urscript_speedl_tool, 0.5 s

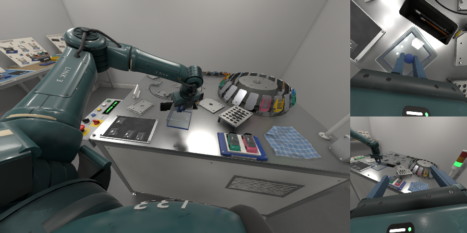R 443 119 24, -20 7 98, 90 -39 21, 110. L 28 346 470, -17 91 38, 92 1 39, 23. Base. Head 29 40. Camera 445, 0 64 76, 100 0 0

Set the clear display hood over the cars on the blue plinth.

speedl(in_tool([0.000, 0.000, 0.000, 0.00, 0.00, 0.00]), a=5) # right
rq_move(0) # right
speedl(in_tool([-0.040, 0.070, -0.106, -0.29, 0.00, 0.63]), a=5) # left
rq_move(226) # left
set_base([0.000, 0.000, 0.000])
set_head([0.00, 0.00])
